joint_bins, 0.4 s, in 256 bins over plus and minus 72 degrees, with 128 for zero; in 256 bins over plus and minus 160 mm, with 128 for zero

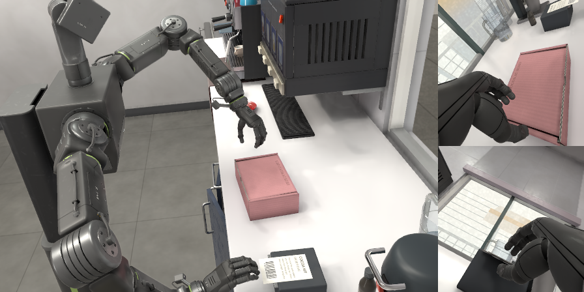R joints 55 82 -121 101 85 78 -4, 422 -384 963, 87 30 -39, 42 -3 91, 22, tips 13 22 104, 18 57 105, 3 57 105, -10 58 102, -23 58 92. L joints 111 41 -128 109 86 -27 29, 510 90 1029, -8 -9 -99, -74 68 0, 44, tips 13 -11 104, 18 -68 105, 4 -67 105, -10 -68 102, -23 -70 91. Torso joints 798. Base. Camera 337 -1069 1725, 5 86 -51, 99 -11 -8

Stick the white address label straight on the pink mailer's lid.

128 127 129 126 129 127 129 70 128 128 128 128 128 128 128 128 128 128 128 128 128 128 128 128 128 128 128 128 128 128 139 128 128 128 128 128 128 128 128 128 128 128 128 128 128 128 128 128 128 128
